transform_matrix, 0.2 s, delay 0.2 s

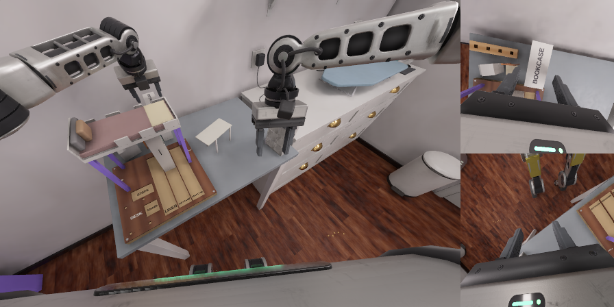R 353 -140 221, -34 0 -94, 0 100 0, 60. L 648 247 214, 31 14 -94, 41 -91 0, 66. Base. Head -5 53. Camera 114 -7 538, 60 -5 -80, -9 -100 0
right matrix: -0.940 -0.001 -0.341 0.353 -0.001 1.000 -0.001 -0.140 0.341 -0.001 -0.940 0.221; gripper: 0.060
left matrix: 0.860 0.407 0.307 0.648 0.383 -0.913 0.138 0.247 0.337 -0.001 -0.941 0.214; gripper: 0.066
base: 0.000 0.000 0.000
head: -0.088 0.926

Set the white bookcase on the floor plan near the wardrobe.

left matrix: 0.860 0.407 0.308 0.653 0.383 -0.913 0.138 0.250 0.337 -0.001 -0.941 0.192
head: -0.086 0.925
